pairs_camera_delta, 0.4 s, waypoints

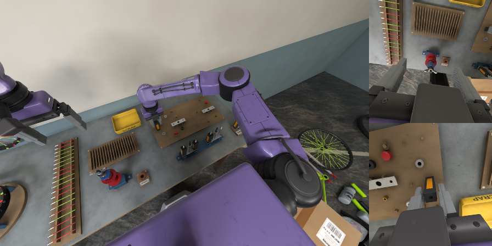R -157 0 684, 0 58 81, -88 39 -28, 32. L -357 27 360, 0 58 82, 89 -37 26, 94. Base. Head -27 55. Camera 621, 0 -58 -82

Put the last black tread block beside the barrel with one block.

R: position x=+0 y=-2 z=-3 grip=-19 | L: position x=+0 y=+0 z=+0 | base forward=+0 left=+0 turn_left=+0.0
